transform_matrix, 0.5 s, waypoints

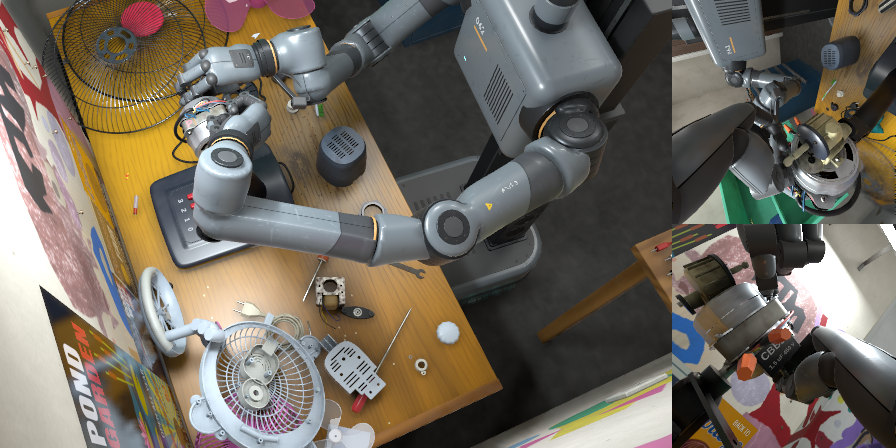R 678 -88 394, 84 -8 -54, 54 18 82, 0, tips 15 43 123, 24 49 124, 6 48 121, -14 43 56. L 626 -3 441, 31 -83 -47, 95 23 23, 0, tips 17 -35 107, 25 -56 109, 6 -44 75, -13 -40 67. Base. Camera 675 587 1384, -16 -35 -93, -94 33 4
right matrix: -0.032 0.544 0.839 0.678 0.981 0.177 -0.077 -0.088 -0.191 0.820 -0.539 0.394; gripper: 0.000; thumb: 0.015 0.043 0.123; index: 0.024 0.049 0.124; middle: 0.006 0.048 0.121; ring: -0.014 0.043 0.056
left matrix: 0.079 0.946 0.313 0.626 0.513 0.231 -0.827 -0.003 -0.855 0.226 -0.467 0.441; gripper: 0.000; thumb: 0.017 -0.035 0.107; index: 0.025 -0.056 0.109; middle: 0.006 -0.044 0.075; ring: -0.013 -0.040 0.067
base: 0.000 0.000 0.000

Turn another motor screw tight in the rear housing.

right matrix: -0.036 0.542 0.840 0.676 0.980 0.184 -0.077 -0.087 -0.196 0.820 -0.537 0.395; thumb: 0.020 0.069 0.110; index: 0.022 0.024 0.111; middle: 0.006 0.040 0.116; ring: -0.013 0.043 0.057
left matrix: 0.155 0.930 0.334 0.625 0.493 0.220 -0.842 -0.004 -0.856 0.295 -0.424 0.441; thumb: 0.019 -0.042 0.104; index: 0.024 -0.048 0.105; middle: 0.006 -0.044 0.073; ring: -0.013 -0.040 0.065
